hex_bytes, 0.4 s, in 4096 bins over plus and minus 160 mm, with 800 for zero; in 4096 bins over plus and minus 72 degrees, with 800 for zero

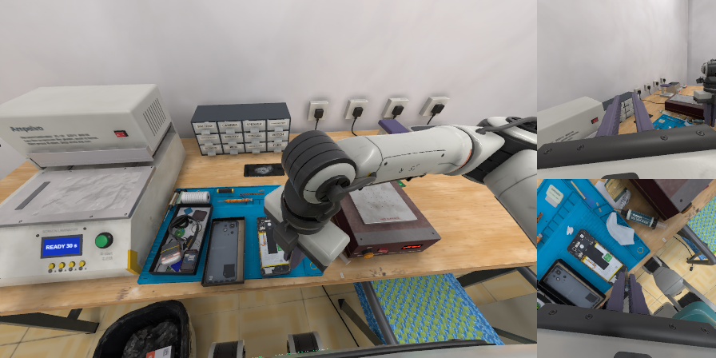R 51 387 144, 0 100 1, 65 1 -76, 9. L -370 125 195, 62 -1 79, 79 0 -62, 24. Base. Head -5 46. Camera 480, 0 72 70, 100 0 0

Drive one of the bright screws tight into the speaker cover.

7F57F67DB7FB7FB731FFF800800800800800800CFF800800800800800
